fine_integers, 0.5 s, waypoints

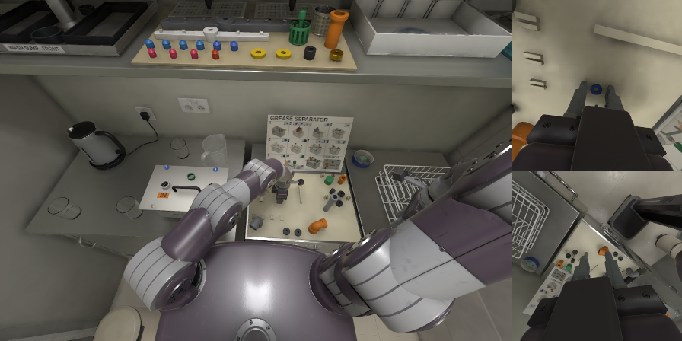R 216 -399 358, 0 0 -100, -75 66 0, 31. L 459 -106 -10, 0 -1 -100, 100 1 0, 36. Base. Camera 12 0 902, 56 2 -83, 3 -100 0
21607,-39910,35840,-12992,28585,32,3120,45855,-10635,-986,22109,22223,-53,3626,0,0,0

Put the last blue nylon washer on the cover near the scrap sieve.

21669,-39954,35813,-12844,28630,3,3120,45887,-10711,-1093,22206,22174,28,35,-1,21,0
